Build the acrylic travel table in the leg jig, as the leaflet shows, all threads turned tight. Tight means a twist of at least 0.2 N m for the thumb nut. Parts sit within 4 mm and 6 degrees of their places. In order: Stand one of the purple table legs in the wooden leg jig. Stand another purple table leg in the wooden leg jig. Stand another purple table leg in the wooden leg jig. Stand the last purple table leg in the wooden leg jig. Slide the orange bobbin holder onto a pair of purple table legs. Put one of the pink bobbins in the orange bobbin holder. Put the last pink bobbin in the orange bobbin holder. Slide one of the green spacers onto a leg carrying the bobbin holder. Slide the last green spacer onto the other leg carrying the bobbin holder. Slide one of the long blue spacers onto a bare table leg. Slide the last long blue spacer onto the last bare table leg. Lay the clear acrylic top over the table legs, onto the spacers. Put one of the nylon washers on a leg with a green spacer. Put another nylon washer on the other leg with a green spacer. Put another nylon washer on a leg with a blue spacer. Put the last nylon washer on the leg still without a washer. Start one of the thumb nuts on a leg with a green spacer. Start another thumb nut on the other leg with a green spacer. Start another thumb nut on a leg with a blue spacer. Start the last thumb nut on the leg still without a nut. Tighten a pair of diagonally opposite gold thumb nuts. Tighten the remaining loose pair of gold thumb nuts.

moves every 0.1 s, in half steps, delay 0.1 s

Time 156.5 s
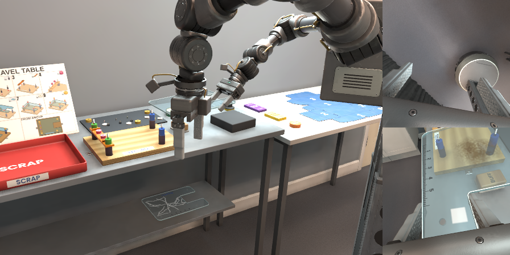C521 R519622612435563457445500583070e601551683 L500592451500600500535500594110e539494413

R411494450499502506500e422516453
R411494450e424514449
R413496449502504506500e426514443
R411496450e428512439
R411496450
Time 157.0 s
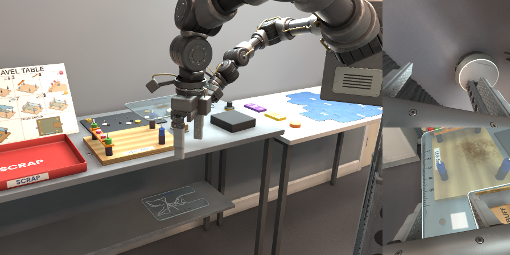C521 R497622599434562459447500585070e581554669 L500592451500600500535500594110e539494413

R412494452499502506500
R412494452
R413496454500504507500
R419498455
R435506466
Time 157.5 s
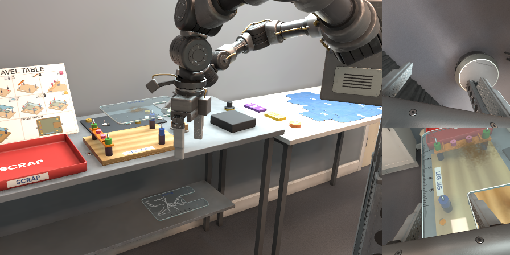C521 R476621588433561459448500585070e568556654 L500592451500600500535500594110e539494413

R453512475500502504500
R474522488
R489526498
R499518503
hold
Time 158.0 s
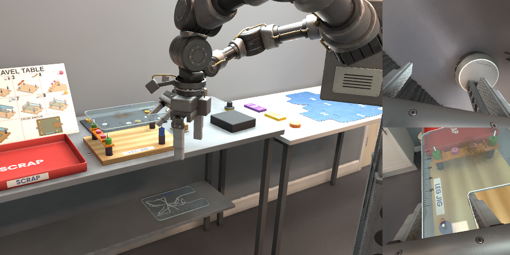C521 R465626581432561460449500586070e562560642 L500592451500600500535500594110e539494413

hold
R500496500
hold
hold
hold
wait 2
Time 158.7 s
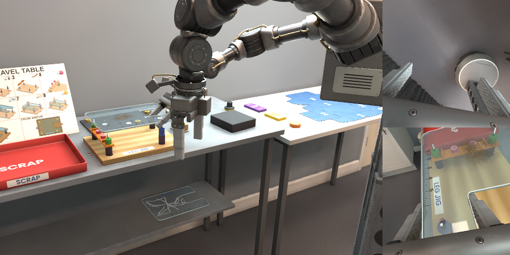C521 R465627581432561460449500586070e562560641 L500592451500600500535500594110e539494413

hold
R504502495
R507508493501500502500
R506508494
hold
hold
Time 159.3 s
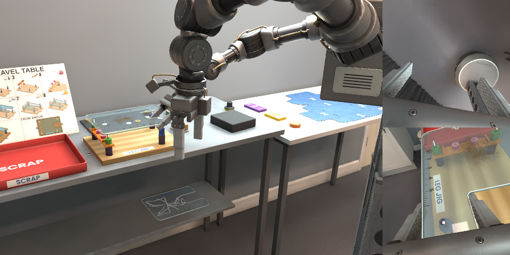C521 R466629581432562460449500586070e562561641 L500592451500600500535500594110e539494413

R502496499
hold
R502500499
R500506500
R500510500
R500510500
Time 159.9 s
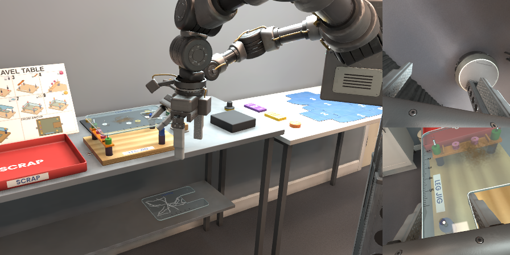C521 R466629580432561460449500586070e562562640 L500592451500600500535500594110e539494413

R500510500
R502512499
R503514501
R501516502
R499512503
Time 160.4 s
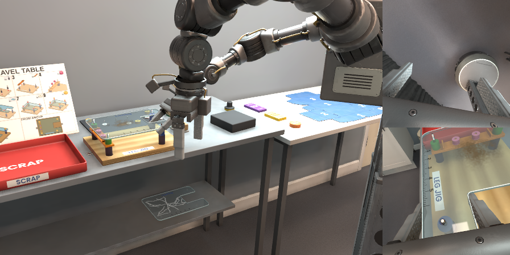C521 R466634580432561460449500586070e562565639 L500592451500600500535500594110e539494413

hold
hold
hold
R500500500500500500510
hold
R502500499
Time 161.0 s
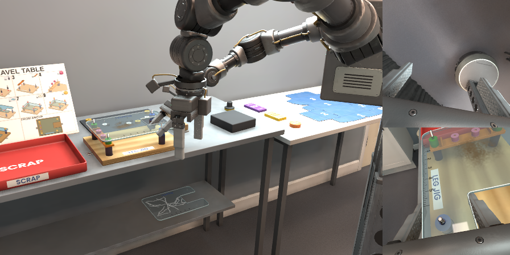C521 R466635580432562460449500586072e562565638 L500592451500600500535500594110e539494413

hold
hold
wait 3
R500502500
hold
hold
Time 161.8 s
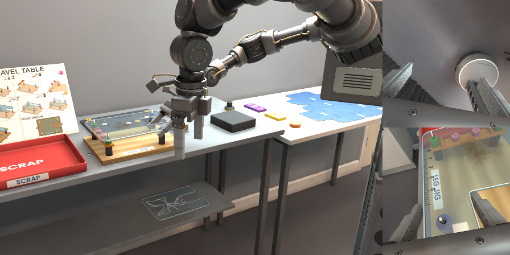C521 R466635580432561460449500586080e562566638 L500592451500600500535500594110e539494413

hold
R521482510
R541464523
R556446535
R558438534
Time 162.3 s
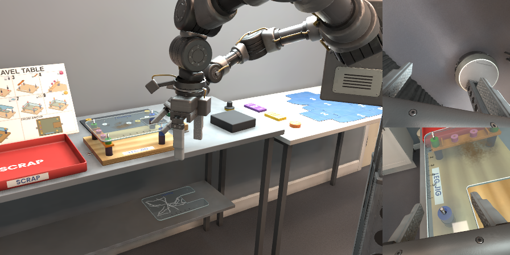C521 R473629584432561460449500586080e566562648 L500592451500600500535500594110e539494413

R542434525
R521434515499500498460
R517446515501506494500
R527462530505512490500e507452526
R551478557510522482500
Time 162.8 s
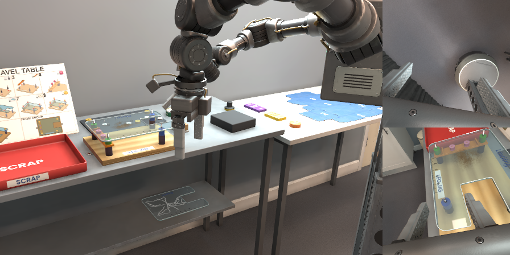C521 R480616589432563462452500588054e570553657 L500592451500600500535500594110e539494413

R572486582512532474500
R584490594511536469500
R587490594510538467500
R587492594509538466500
R587492594506538465500e521444522
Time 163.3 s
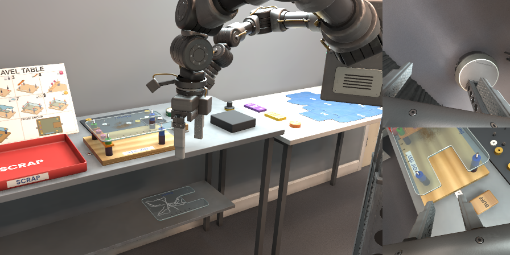C521 R500612612443582489481500598040e576539668 L500592451500600500535500594110e539494413

R589492595503538465500
R591492594502538466500
R593492593499538465500
R593490593496538464500e540460529
R593488590495538463500e541448526
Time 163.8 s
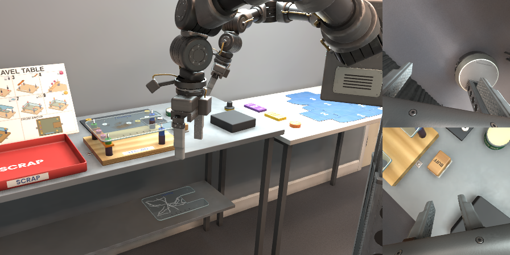C521 R522610636468595504513501599040e585528675 L500592451500600500535500594110e539494413

R592488588493538464500e545444526
R593488585490538466500e548448524
R589488583489536469500e550454523
R574490567490530473500e543468520
R554492551493522481500e534486516
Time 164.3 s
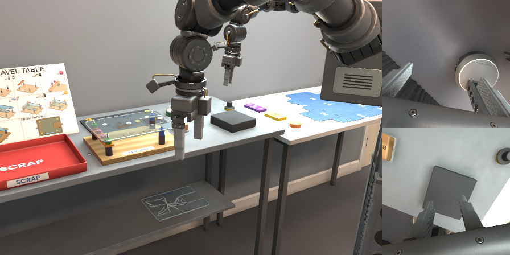C521 R544607656495600502543500590040e597516682 L500592451500600500535500594110e539494413

R529496527495512489500e517496508
hold
hold
R499500498500500500500
hold
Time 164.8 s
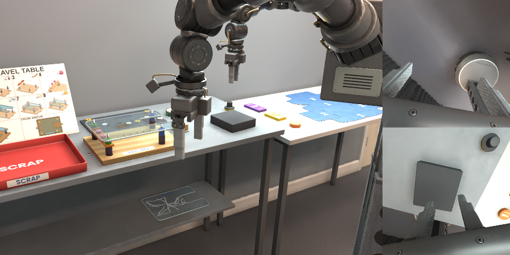C521 R547606659500600500548500588040e599516683 L500592451500600500535500594110e539494413

R501500502 B502500501
B509500503
B519500506
B530500510
B540501514
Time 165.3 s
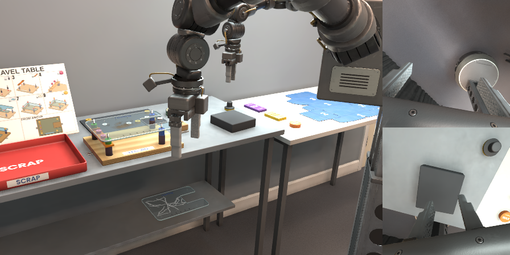C521 R540606661499600500546500589040e590516685 L495592452499600500533500594110e534494414

B548501517
B555501517
B560501518
B565501521
R499500498 L500500500 B568501522
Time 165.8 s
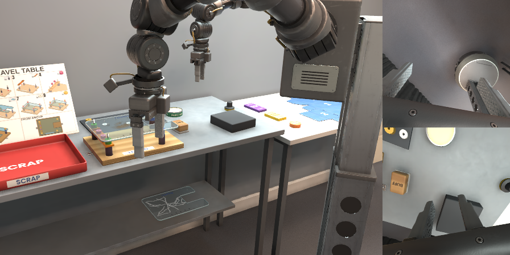C521 R502606663500600500540500592040e551516691 L472592452500600500527500596110e514494417

B569501522
B567502522
B566502521
R502498499 B561501518
B556501515
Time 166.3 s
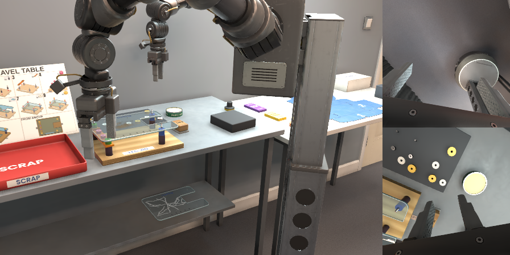C521 R457606663500600500533500594040e505516695 L444593450500600500519500598110e489494419

B549501516
R506498501 L503498501 B542501514
B533500509
B523500506
B513500505
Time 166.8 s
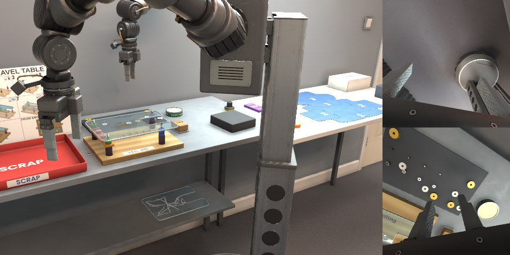C521 R431606662500600500529500596040e478516695 L428593449500600500515500599110e475494419

hold
hold
hold
hold
hold
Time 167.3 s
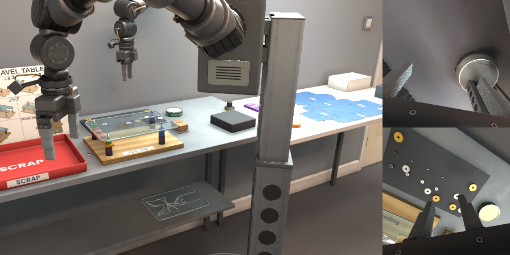C521 R431606662500600500528500596040e476516695 L428592448500600500514500599110e474494419

R485520488500506500491
R477538475500510500500
R464560459500516500500
R454572451500520500500
R448580445500522500500
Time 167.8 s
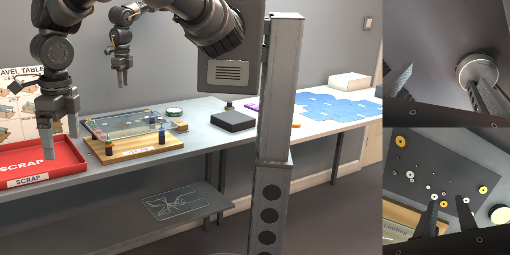C521 R425615656500600500536500593031e471520691 L428592448500600500514500599110e474494419

R448582445500524500500
R449580447501524502500
R452580448501522502500
R455574448501522502500
R459568455500520500500
